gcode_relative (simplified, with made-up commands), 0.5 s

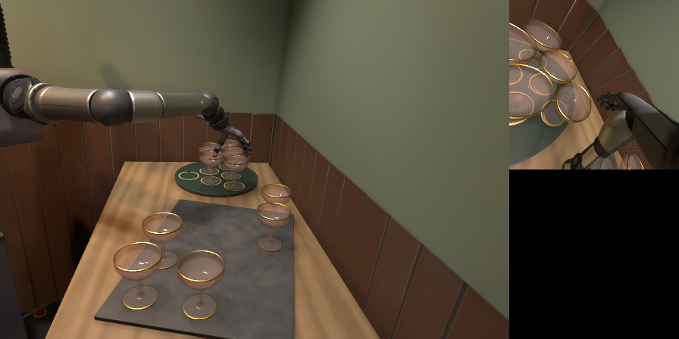R 508 -478 157, 0 0 -100, 93 -37 1, 81, tips 13 -19 98, 18 98 100, 4 98 100, -10 98 98. Base. Camera -299 -1131 525, 77 52 -37, 59 -80 8

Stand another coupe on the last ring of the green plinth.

G91 G1 X-113.9 Y-37.0 Z3.5 A0.0 B-0.2 C9.9 S80.6
